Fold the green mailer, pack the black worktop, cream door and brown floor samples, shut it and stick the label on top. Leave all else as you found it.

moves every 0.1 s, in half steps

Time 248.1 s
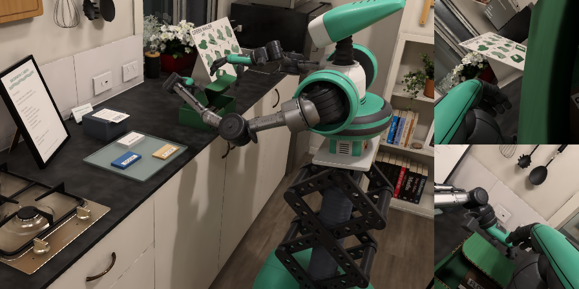C527 R512635651460591511412459525088t515495624i521595625m504600625r488600622l472600604e586635711 L479667676510588546480547414041t515481624i521425625m504425626r488425622l472422609e522653575

R488452508493500468500t500513500i500488500m500488500r500489500l501492504
R473462513491500469500t500512500i500488500m500488500r500489500l500490504
R462476519492500475500t500512500m500488500r500489500l500490503
R471488514496500487500t500506500m500490500r500490500l500489502
Rt500505500i500498500m500495500r500495500l500495500
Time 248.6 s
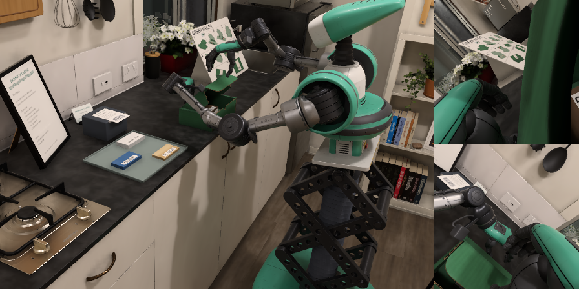C527 R506628654481598505406480527056t515510624i521581625m504582625r488583622l473584610e580628706 L479667676510588546480547414041t515481624i521425625m504425626r488425622l472422609e522653575

Rt500502500i500498500m499500500r500496500l500497500
Rt500510500i500494500m500499500
R500500500501500502500t500499500i500499500 L502498499
R501502502504500512500t500506500i500497500m500496500 L503500496500496500500
R504504503506498522500t500497500i500503500m500499500 L505500493500494500500
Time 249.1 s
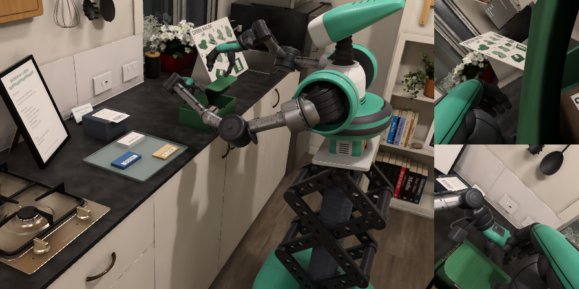C527 R506628654475597507407474526048t515515624i521577625m504580625r488581622l473583610e580629707 L480667676509588546482547413041t515481624i521425625m504425626r488425622l472422609e522654574

R507506501508498530500t500499500
R507508501509496536500e532518529 L505498497500498500500
R505508502510496538500
R506508504510498538500
R507510501508498534500
